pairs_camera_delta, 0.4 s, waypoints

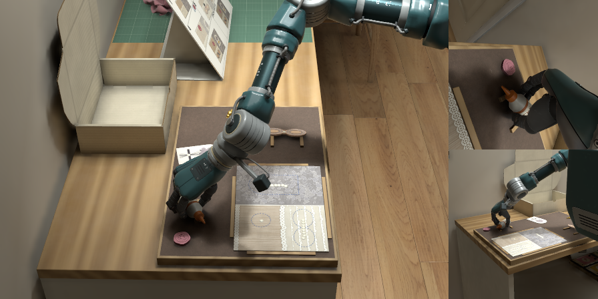R -69 120 1447, -15 55 82, -86 33 -38, 28, tips 15 24 124, 24 67 125, 6 68 125, -10 40 62, -21 40 55. Base. Camera 1833, -3 -77 -63

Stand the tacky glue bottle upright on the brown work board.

position x=-1 y=-24 z=-18 rotation rx=-2.0 ry=+1.0 rz=+1.1 grip=-15 thumb thumb_x=+1 thumb_y=+14 thumb_z=-3 index index_x=-1 index_y=-8 index_z=-2 middle middle_x=+0 middle_y=-7 middle_z=-2 ring ring_x=+0 ring_y=+1 ring_z=-4 little little_x=+0 little_y=+1 little_z=-3
